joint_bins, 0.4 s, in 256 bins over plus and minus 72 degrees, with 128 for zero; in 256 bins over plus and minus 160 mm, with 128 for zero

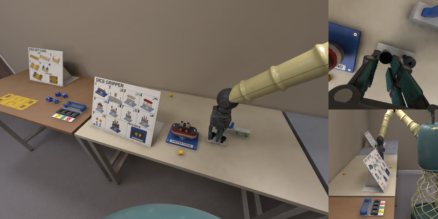R joints 144 29 21 127 -61 -42 67, 582 -212 67, -1 0 -100, -22 -98 0, 24. Torso joints 598. Base. Camera 136 7 606, 76 7 -65, 9 -100 0

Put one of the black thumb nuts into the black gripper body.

128 137 139 127 126 113 85 37 128 128 128 128
